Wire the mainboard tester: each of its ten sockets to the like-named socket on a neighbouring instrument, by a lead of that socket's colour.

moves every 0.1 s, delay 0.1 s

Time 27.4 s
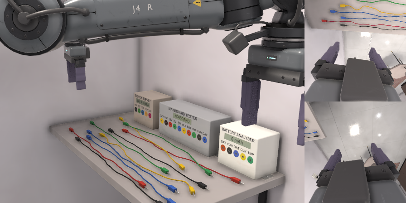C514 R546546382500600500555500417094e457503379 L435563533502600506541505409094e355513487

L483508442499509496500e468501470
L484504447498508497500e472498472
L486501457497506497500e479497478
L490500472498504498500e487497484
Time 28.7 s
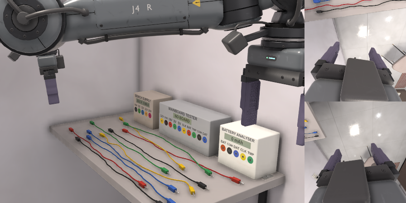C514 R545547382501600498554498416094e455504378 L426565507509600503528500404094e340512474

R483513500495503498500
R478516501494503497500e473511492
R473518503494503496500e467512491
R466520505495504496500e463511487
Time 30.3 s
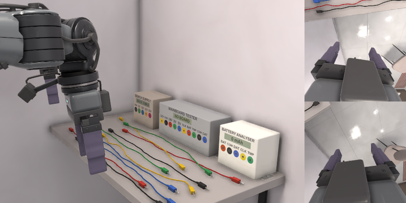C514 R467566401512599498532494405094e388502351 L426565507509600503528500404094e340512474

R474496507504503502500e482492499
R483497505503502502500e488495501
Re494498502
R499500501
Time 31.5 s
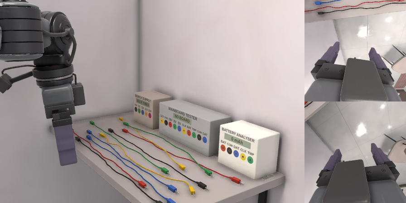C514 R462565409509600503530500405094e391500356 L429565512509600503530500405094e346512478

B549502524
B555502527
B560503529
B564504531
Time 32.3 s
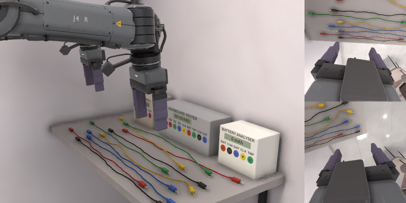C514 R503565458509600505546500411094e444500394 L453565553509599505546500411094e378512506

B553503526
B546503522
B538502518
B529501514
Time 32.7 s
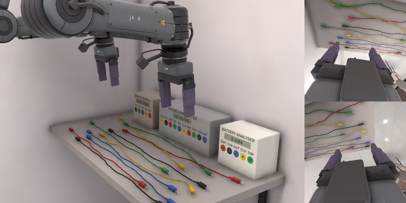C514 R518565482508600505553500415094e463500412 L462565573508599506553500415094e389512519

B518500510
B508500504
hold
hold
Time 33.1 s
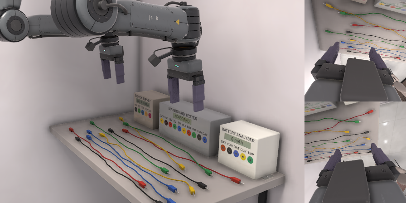C514 R523565489508600505555500416094e467500417 L464565579508600506555500416094e391512522

hold
hold
hold
R500504500e500504500 L500504500e500504500
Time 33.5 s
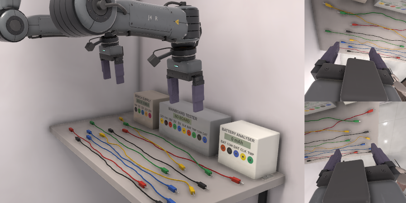C514 R522565489508600505555500416094e467500417 L463565579508600506555500416094e391512522

R500512500e500512500 L500512500e500512500
R500519500e501519500 L500519500e500519500
R500522500e503521498 L500522500e499521501
R500522500e503520498 L500522500e499520501
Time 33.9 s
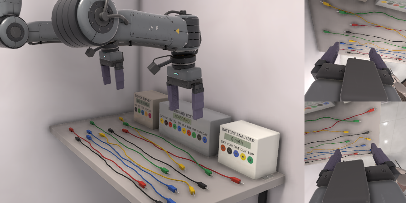C514 R523572489508600505555500416094e468507416 L463572579508600506555500416094e391519523

R500519500e497520502 L500518500e501520499
R500511500e493515504 L500511500e503514497
L500503500e502505498
hold
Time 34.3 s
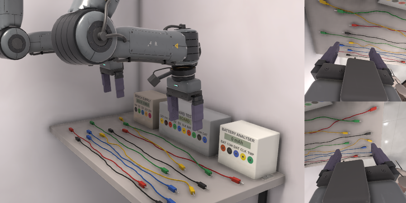C514 R523578489508600505555500416094e467513417 L463577579508600506555500416094e391525522

R500500500
hold
hold
R506504499500500500460 L503508504500500500460
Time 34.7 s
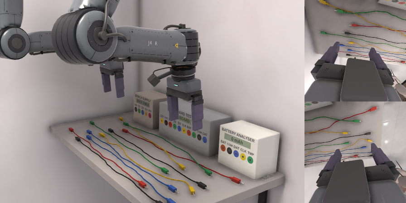C514 R523578489508600505555500416094e467512417 L463577579508600506555500416094e391525522

R513507498500501500460 L506515507500498500460
R519510498500508500460 L507515509500489500460
R522512497500517500500 L506515507500479500500
R523512495501524500460 L506513505500472500460
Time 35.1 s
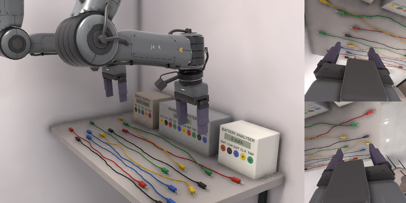C514 R532583487509600504539500408061e468515421 L466585582506600507572501431065e389525531

R522512496501528499460 L505512505500468500460
R522512496501530499468 L504511505500467499464
R523511496501531499500 L504511504500467499500
R521512496501530500500 L504511504500467500500
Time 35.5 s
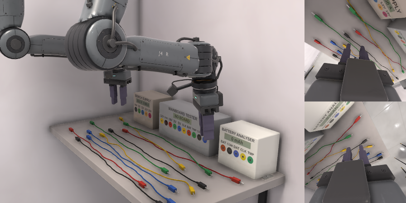C514 R540587486510599502499502400022e472517423 L468589584503600509595500470022e388525536

R522512496501530500500 L504511505501466500500
R522512496501530500500 L504511505501466500500
R521513496500530499500 L503511504500467500500
R520514497500530499500 L504511503500467500500
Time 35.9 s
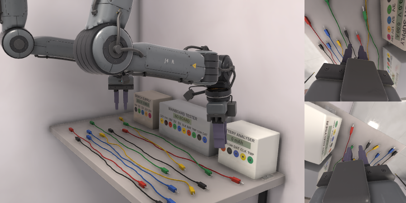C514 R551594484510599497448503414022e476520429 L470595586497600509596500528022e392525539

R518515497501528499500 L504511504500468500500
R515515498501523500500 L504510504500472500500
R513514497500517500500 L503510504500477500500
R511514498500509500500 L504513504500487500500
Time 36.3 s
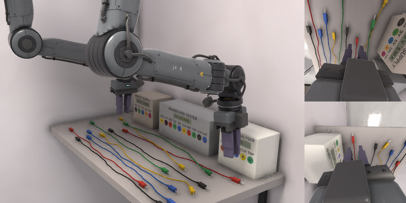C514 R558601482509599495424503435022e480522435 L472600588493600507577501563022e398525540

R508513498500503500500e509502501 L504515504500496500500
R504508500e507501498 L503511503
R502504499e503500499 L502505501
Re500500501 L501502501501500500500
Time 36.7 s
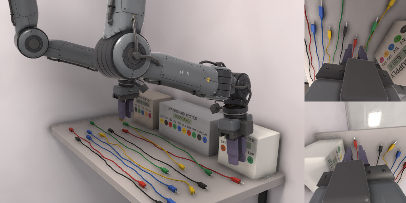C514 R559604482509599495423503436022e483523436 L473604589493600507576501564022e402525541

hold
hold
hold
R500508501 L500507499
R499516503499501500500 L501516498
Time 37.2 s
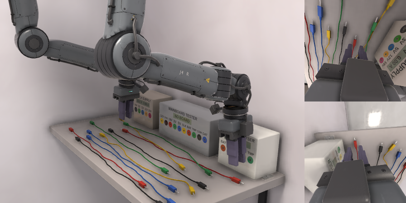C514 R559605482509599495423504436022e483523436 L473606589493599508576500564022e402525541

R498522504499501501500 L501522497
R499525504499501501500 L501524497
R499521502 L500520498
R500513500 L500514499
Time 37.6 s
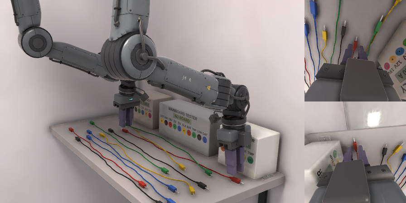C514 R559614484508599493422502437022e488524438 L473614588493599508576501565022e406525541

R500508499 L500509500
R500506500501500500478 L500506501500500499478e500500503
L500503501
R500501500500500500500
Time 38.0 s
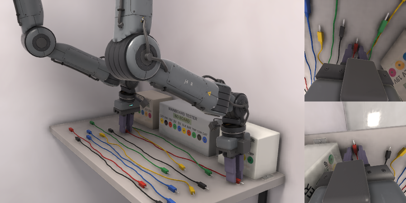C514 R559618484508600494422502437022e488524439 L473618588494600508576500564021e407525542

hold
hold
hold
R499498500 L500499500
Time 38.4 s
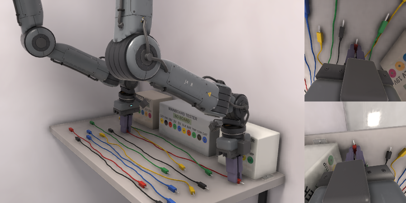C514 R559618483508599494422502437010e488524439 L473618588494600508576500565010e407525542

R498491499 L501492498
R497481499 L503484496
R493465499 L505476494500505501500
R488452502 L507470494500511501500
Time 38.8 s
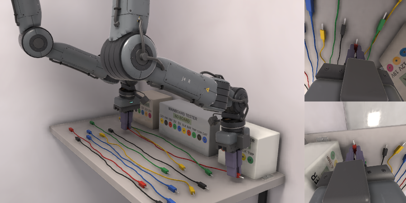C514 R557609483508599494422502437010e484523436 L475611586494599508578500562010e404525541

R479451515 L505475495499520500500
R471458530500496501500 L503484497499528500500
R465474544499485501500 L503487499500531500500
R463489552499474500500 L504488500500531500500
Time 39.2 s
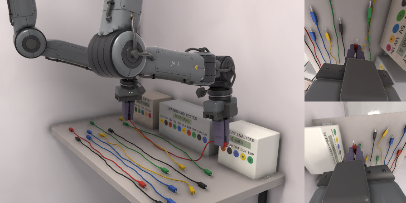C514 R545591495508599494429502430010e483522430 L476603585497599510596500528010e399525542

R462497556500468500500 L505488500500532500500
R461500557500467501500 L505489501500532500500
R461501557500466501500 L505491504500531500500
R462501557500466501500 L508493507499531500500
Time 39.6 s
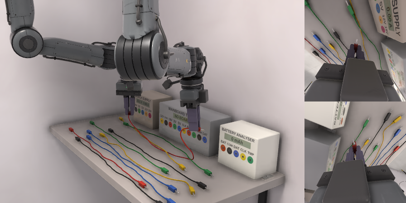C514 R528590520510599498471501404010e496524435 L479598585502599510598500479010e397525544

R462501557500466500500 L509497508499532500500
R462501558500466500500 L509501509500532500500e507497514
R464504558500466501500 L507505509500531500500e507496518
R467508557500467501500 L507506509500529500500
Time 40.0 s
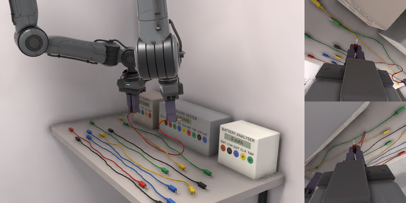C514 R512591546510599503523500403010e502525455 L482598589506600508576501435010e400524550

R479518548500471501500e509496550 L510509508499524500500
R492527538500478500500e511493544 L511511508499517500500
R502526525500488500500e507493531 L512511507500509499500
R504520513500495501500e505495519 L509511506
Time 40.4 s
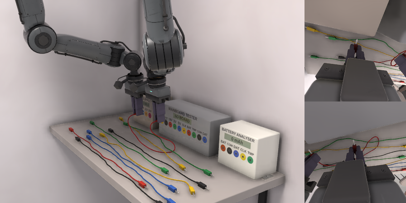C514 R507602564509599505555499416010e506522474 L488603593508600505555500416010e406522557

R505514504e504497509 L506509504500500500500
R504507502 L504504502
R502503501
hold
